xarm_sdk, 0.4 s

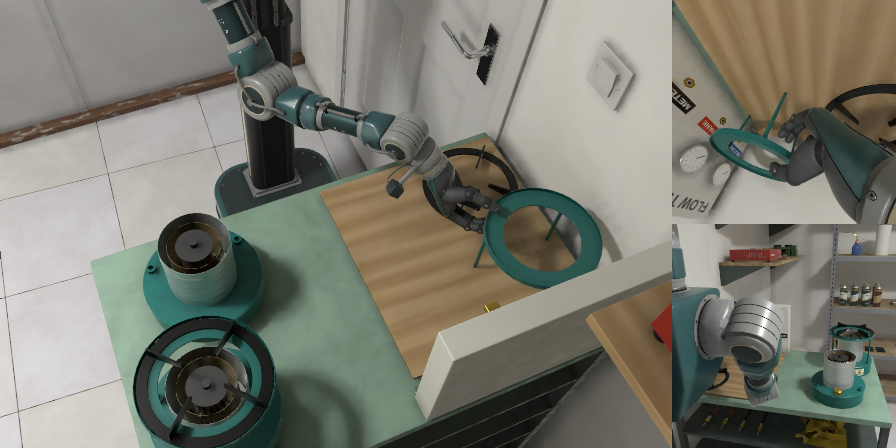R 684 190 139, 75 66 0, -1 0 -100, 40, tips 15 20 124, 23 74 125, 6 74 126, -10 40 66, -22 39 60. Base. Camera 1228 -383 1212, -50 23 -84, 38 92 3
arm.set_servo_cartesian([684.4, 190.3, 139.3, -90.1, 0.4, -49.0])
arm.set_gripper_position(352)
arm.move_thumb(15.2, 19.5, 124.4)
arm.move_index(23.4, 74.4, 125.1)
arm.move_middle(6.1, 74.1, 125.6)
arm.move_ring(-9.9, 40.3, 66.3)
arm.move_little(-21.6, 38.8, 60.0)
base.move(0.0, 0.0, 0.0)

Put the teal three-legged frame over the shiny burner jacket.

arm.set_servo_cartesian([690.8, 196.7, 139.6, -90.1, 0.5, -49.0])
arm.set_gripper_position(353)
arm.move_thumb(15.3, 19.5, 124.4)
arm.move_index(23.6, 73.6, 125.6)
arm.move_ring(-10.0, 40.6, 66.3)
arm.move_little(-21.3, 38.8, 60.1)
base.move(0.0, 0.1, 0.0)
